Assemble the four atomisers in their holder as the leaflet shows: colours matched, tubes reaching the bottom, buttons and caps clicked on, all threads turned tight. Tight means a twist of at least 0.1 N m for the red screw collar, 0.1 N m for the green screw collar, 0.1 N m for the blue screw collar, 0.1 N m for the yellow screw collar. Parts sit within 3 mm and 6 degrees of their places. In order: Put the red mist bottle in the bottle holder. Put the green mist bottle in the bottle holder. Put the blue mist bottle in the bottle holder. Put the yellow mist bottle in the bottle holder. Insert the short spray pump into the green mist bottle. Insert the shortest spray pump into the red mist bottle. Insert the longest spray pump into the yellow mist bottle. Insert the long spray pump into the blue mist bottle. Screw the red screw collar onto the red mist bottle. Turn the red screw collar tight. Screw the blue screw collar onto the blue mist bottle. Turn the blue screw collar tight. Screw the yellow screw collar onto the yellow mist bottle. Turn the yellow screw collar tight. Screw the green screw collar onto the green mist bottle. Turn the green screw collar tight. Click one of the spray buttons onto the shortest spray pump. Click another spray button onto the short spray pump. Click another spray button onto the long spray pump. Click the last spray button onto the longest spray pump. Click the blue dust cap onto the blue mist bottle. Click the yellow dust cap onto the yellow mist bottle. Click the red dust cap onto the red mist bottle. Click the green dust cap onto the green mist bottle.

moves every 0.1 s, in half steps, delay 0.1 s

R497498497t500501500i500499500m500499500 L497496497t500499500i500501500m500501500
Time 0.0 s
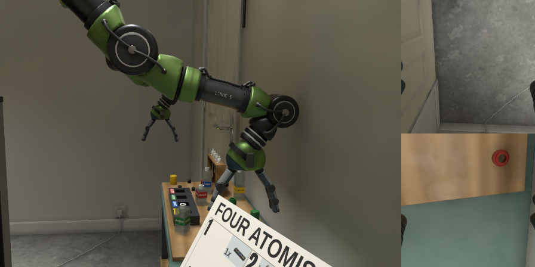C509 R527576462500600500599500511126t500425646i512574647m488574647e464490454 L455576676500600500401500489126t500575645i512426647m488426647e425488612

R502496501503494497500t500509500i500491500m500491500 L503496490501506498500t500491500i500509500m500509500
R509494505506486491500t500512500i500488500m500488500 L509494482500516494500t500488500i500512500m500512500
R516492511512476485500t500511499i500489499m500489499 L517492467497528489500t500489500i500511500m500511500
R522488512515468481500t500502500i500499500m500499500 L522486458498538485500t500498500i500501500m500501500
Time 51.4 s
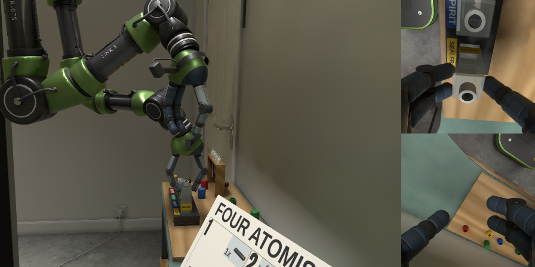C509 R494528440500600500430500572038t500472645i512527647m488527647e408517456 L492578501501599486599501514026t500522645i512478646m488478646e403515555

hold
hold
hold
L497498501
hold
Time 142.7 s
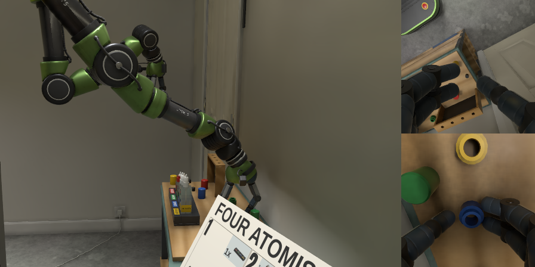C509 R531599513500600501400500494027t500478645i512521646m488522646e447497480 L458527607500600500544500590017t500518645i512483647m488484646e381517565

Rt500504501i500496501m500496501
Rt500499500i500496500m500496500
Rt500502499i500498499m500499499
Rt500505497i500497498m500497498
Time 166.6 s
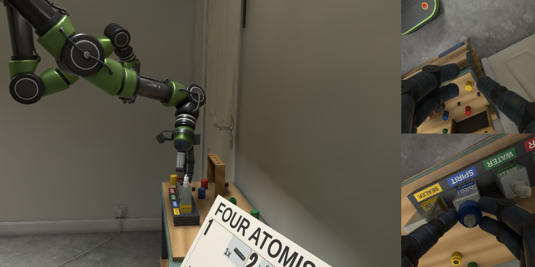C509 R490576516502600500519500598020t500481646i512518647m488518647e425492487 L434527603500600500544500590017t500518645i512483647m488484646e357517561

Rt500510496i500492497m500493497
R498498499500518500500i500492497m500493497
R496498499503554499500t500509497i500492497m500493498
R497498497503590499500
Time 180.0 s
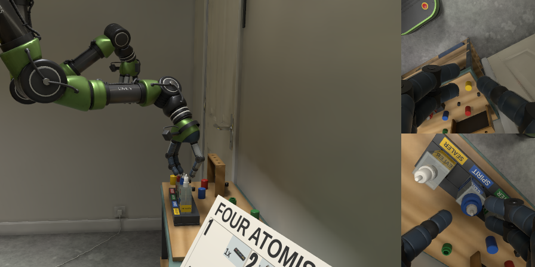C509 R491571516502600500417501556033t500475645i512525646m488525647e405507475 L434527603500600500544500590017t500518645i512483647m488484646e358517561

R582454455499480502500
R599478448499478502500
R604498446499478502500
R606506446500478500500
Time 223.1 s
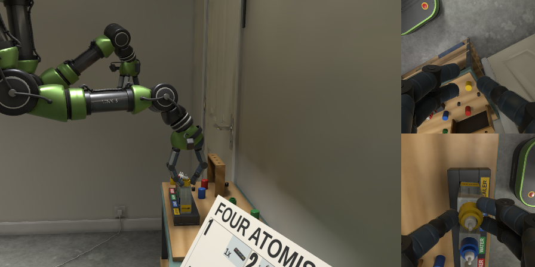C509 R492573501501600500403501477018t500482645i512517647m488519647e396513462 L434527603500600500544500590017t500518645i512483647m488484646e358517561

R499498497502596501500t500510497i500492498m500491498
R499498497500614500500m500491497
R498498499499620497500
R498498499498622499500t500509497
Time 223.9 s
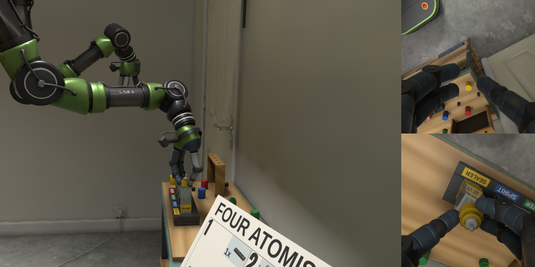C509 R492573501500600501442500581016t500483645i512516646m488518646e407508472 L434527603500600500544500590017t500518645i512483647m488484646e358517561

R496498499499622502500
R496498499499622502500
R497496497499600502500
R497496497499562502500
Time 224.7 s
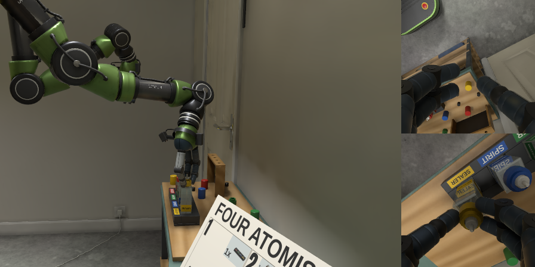C509 R492573501501600500537500593017t500483645i512516646m488518647e423497478 L434527603500600500544500590017t500518645i512483647m488484646e358517561

Rt500509497i500494498m500492497
Rt500507498i500495499m500494498
Rt500502499i500498499m500498499
Rt500499500i500501500m500501500
Rt500498500i500502500m500502500
Rt500497500i500504500m500503500
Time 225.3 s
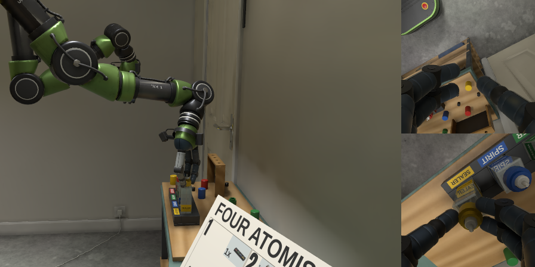C509 R492573501500600500537500593018t500482645i512516646m488519646e423497478 L434527603500600500544500590017t500518645i512483647m488484646e358517561

Rm500503500
Rm500502500
hold
R498500499500494500500t500499500i500501500
R498500499500466500500i500501500
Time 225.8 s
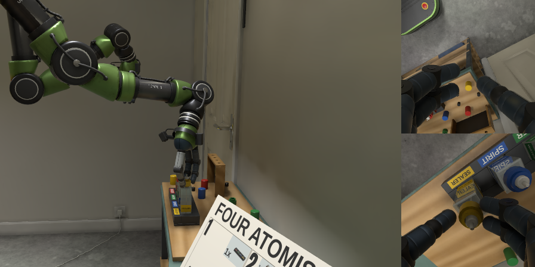C509 R492573501500600500537500593025t500479645i512520646m488522647e423497478 L434527603500600500544500590017t500518645i512483647m488484646e358517561

R499498497500434500500t500499500
R499498497500410500500t500499500
R499496497499400497500i500501500m500499500
R498498499499398497500
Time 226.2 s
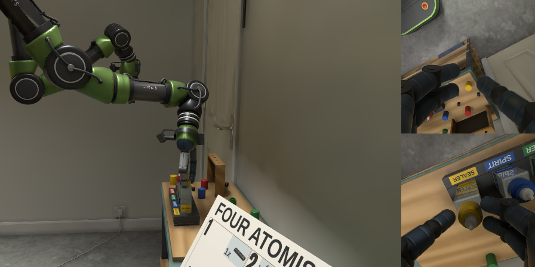C509 R492573501500600501507499600027t500478645i512521646m488522647e419500477 L434527603500600500544500590017t500518645i512483647m488484646e358517561

R499498497499404497500
R499498497498432499500
hold
hold
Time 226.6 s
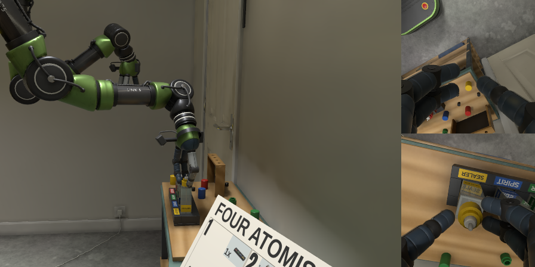C509 R492573501500600500453500588027t500477645i512522646m488521647e409506473 L434527603500600500544500590017t500518645i512483647m488484646e358517561

hold
hold
hold
Rt500505500i500496500m500495500
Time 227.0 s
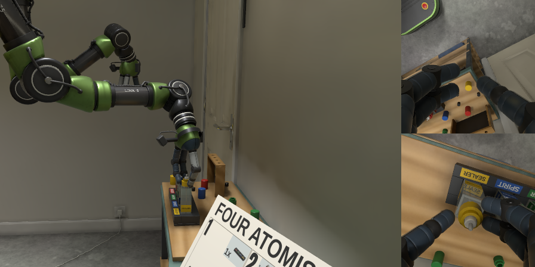C509 R492573501500600500449501586027t500477645i512522646m488521647e409507473 L434527603500600500544500590017t500518645i512483647m488484646e358517561

hold
Rt500505500i500496500m500495500
Rt500501500i500499500m500499500
Rt500504498i500498499m500496498
Rt500508496i500495498m500493497
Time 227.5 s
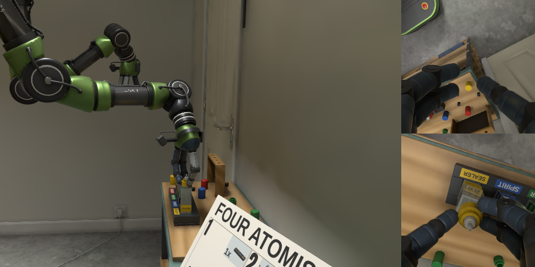C509 R492573501500600500449501586020t500481646i512518646m488518647e409507473 L434527603500600500544500590017t500518645i512483647m488484646e358517561

R498498499500518500500t500509496i500494498m500492497
R498498499502550501500t500509497i500494498m500491497
R498498499503580499500t500505499i500497499m500493498
R499498497501596498500
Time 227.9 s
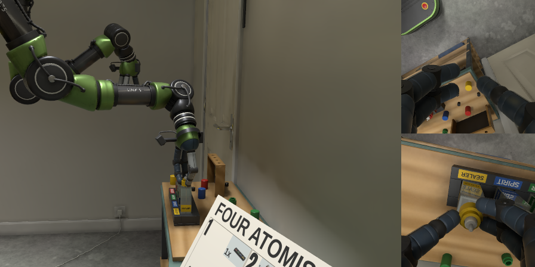C509 R492573501500600500464500593016t500484644i512516646m488518646e410506474 L434527603500600500544500590017t500518645i512483647m488484646e358517561

R497498497500600500500
R497498497499602502500t500506498i500497499m500492498
R497498497499584502500t500508498i500496499
R497498497499552502500t500509497i500495499m500491497
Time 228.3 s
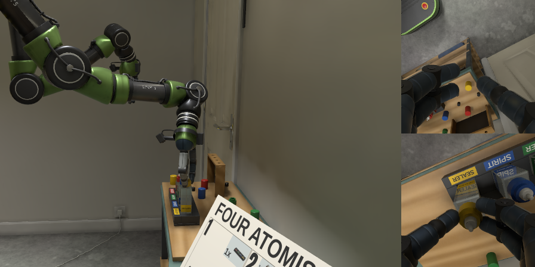C509 R492573501501600500522500598017t500483645i512516646m488517647e420500477 L434527603500600500544500590017t500518645i512483647m488484646e358517561

Rt500507498i500496499m500492497
Rt500505498i500497499m500493497
hold
Rm500493498
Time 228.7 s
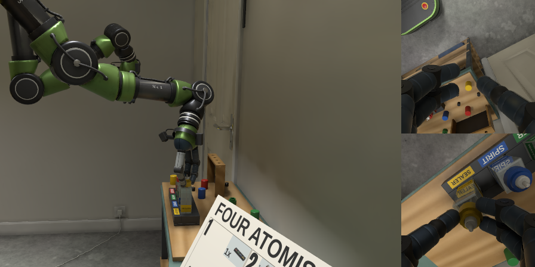C509 R492573501500600500537500593017t500483645i512516646m488518646e423497478 L434527603500600500544500590017t500518645i512483647m488484646e358517561

hold
Rt500504499i500498500m500495499
Rt500501500i500499500m500498500
R498498499t500499500i500501500m500501500
Rt500498500i500502500m500502500
Rt500497500i500503500m500503500
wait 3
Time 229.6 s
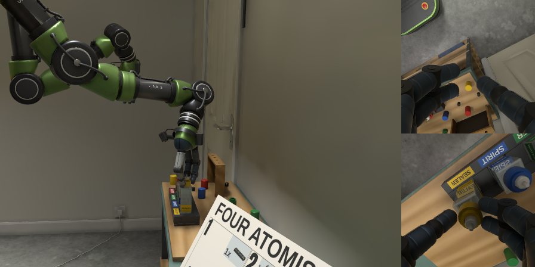C509 R492573501500600500537500593023t500480645i512519646m488521647e424496478 L434527603500600500544500590017t500518645i512483647m488484646e358517561

R499498497500494500500
R499498497501460498500t500499500i500501500
R499498497501420498500
R498500499500392500500t500499500i500501500
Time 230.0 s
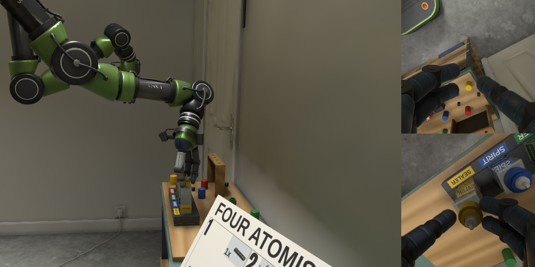C509 R492573501500600500531500595025t500479645i512520646m488521647e423497478 L434527603500600500544500590017t500518645i512483647m488484646e358517561

R498498499498382499500t500499500i500501500
R498498499498380499500
R499498497498380499500
R499498497499378497500
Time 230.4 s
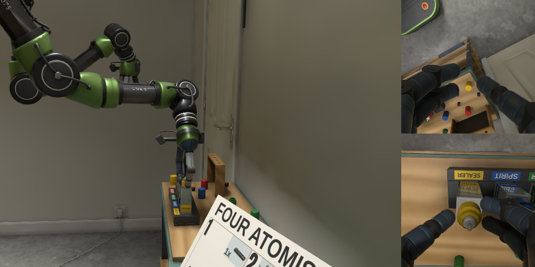C509 R492573501500600501465499594026t500478645i512521646m488521647e412505474 L434527603500600500544500590017t500518645i512483647m488484646e358517561

R499498497501378498500
R499498497501378498500
R499498497501380498500
R498500499501380498500
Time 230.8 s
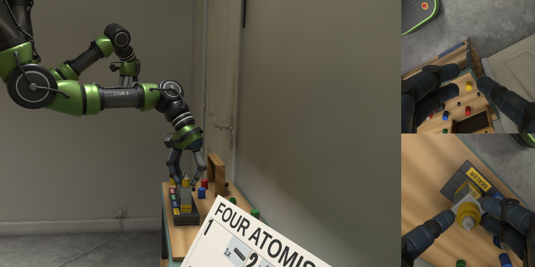C509 R492573501499600500412499547027t500478645i512521646m488521647e401511467 L434527603500600500544500590017t500518645i512483647m488484646e358517561

R500500500501386498500
R500498500501418496500
hold
hold
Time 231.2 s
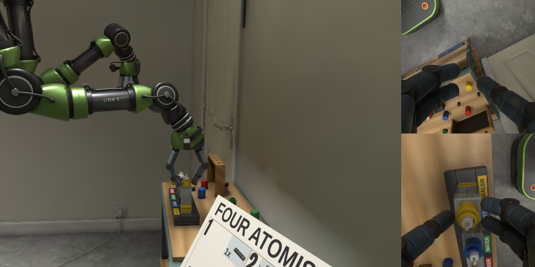C509 R492573501500600499401499488027t500478645i512521646m488521647e396513462 L434527603500600500544500590017t500518645i512483647m488484646e358517561

hold
hold
hold
Rt500504500i500496500m500494499
hold
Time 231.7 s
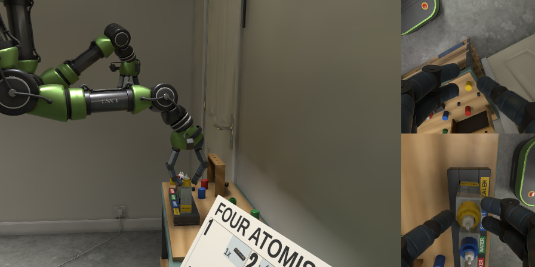C509 R492573501501600500403501477027t500478645i512521646m488521647e396513462 L434527603500600500544500590017t500518645i512483647m488484646e358517561

Rt500504501m500494500
Rt500499500i500496500m500498500
Ri500496500m500501500
Rt500502499i500499500m500499499
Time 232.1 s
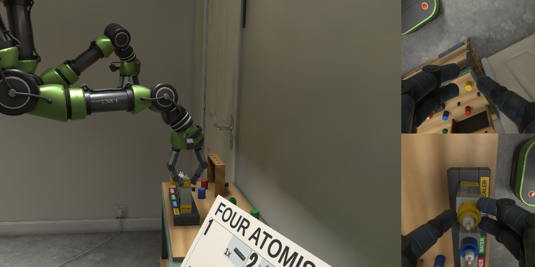C509 R492573501501600500403501477020t500480646i512517646m488517647e396513462 L434527603500600500544500590017t500518645i512483647m488484646e358517561

Rt500512496i500495498m500492497
Rt500519493i500490496m500486495
R499498497500508500500t500516494m500487496
R499498497500524500500t500516493i500488495m500485494
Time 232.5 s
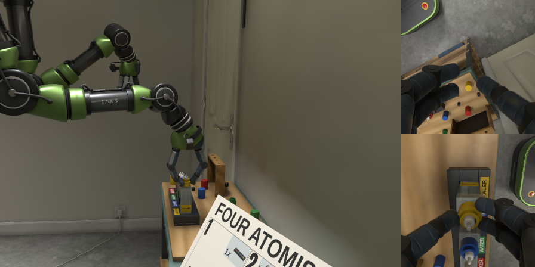C509 R492573501501600500403501477016t500483644i512516646m488516646e396513462 L434527603500600500544500590017t500518645i512483647m488484646e358517561

R499498497500536500500i500487495m500484494
R498500499500542500500
R498500499500542500500t500516494i500487495m500483494
R498498499500540500500t500516493m500483493
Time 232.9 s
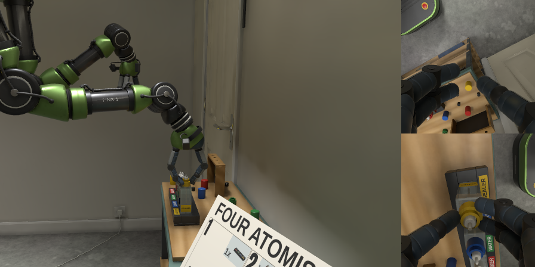C509 R492573501501600500400501494015t500484644i512515646m488516646e396513463 L434527603500600500544500590017t500518645i512483647m488484646e358517561

R499498497500538500500t500517493i500486494
R499498497500538500500m500482493
R498498499500538500500t500518492
R498498499500540500500i500486494m500481492
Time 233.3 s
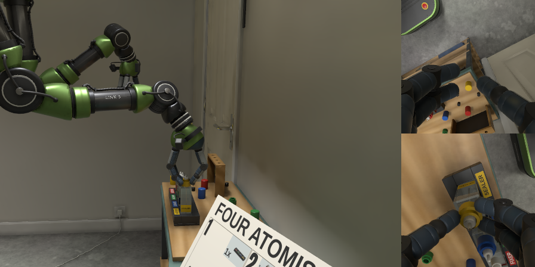C509 R492573501501600500402500518014t500484644i512515646m488516646e398512464 L434527603500600500544500590017t500518645i512483647m488484646e358517561

R498498499500540500500t500519492
R499498497500540500500i500485494
R499498497500538500500t500520491i500484493m500480491
R496498499500538500500t500521490m500479491
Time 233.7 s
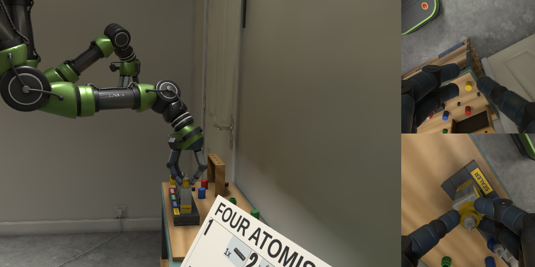C509 R492573501501600500409500540014t500484644i512514645m488516646e400511466 L434527603500600500544500590017t500518645i512483647m488484646e358517561

R498498499500538500500
R498498499500540500500
R499498497500536500500
R499498497500528500500
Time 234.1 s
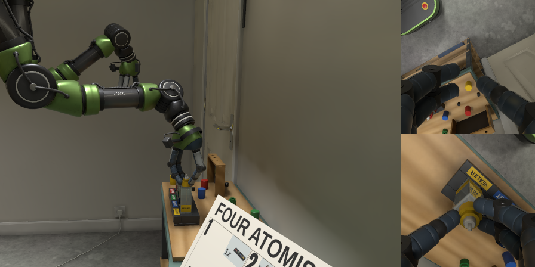C509 R492573501501600501420500560014t500484644i512514645m488516646e403510469 L434527603500600500544500590017t500518645i512483647m488484646e358517561

R498498499500520500500
R498498499500494500500
hold
hold
